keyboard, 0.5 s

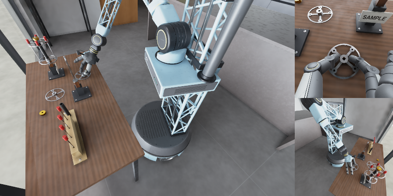R -464 658 818, -54 76 -35, -53 1 85, 30, tips 0 -28 177, 30 125 157, 0 25 178, -30 125 157. Base. Camera 1422, 4 75 66, 100 -5 0

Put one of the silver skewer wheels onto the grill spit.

> x20 thumb 0 2 0
